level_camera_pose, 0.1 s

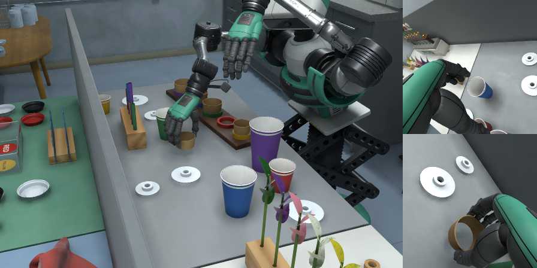R -51 660 1186, 0 100 0, -68 0 -73, 58, tips 15 9 125, 21 82 126, 4 83 125, -12 77 122, -28 79 109. L 89 383 1064, 0 100 -1, 44 1 90, 95, tips 15 9 124, 21 -102 125, 3 -101 125, -12 -103 122, -28 -101 104. Base. Camera 1495, 0 48 88, 100 0 0
R487665546500600500432500427058t500500500i500500500m500500500r500500500l500500500 L522596516500600499544501590095t500500500i500500500m500500500r500500500l500500500 B500500500

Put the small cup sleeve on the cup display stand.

R493659553500600500426500433055t500502500i500499500m500499500 Lt500499500r500501500
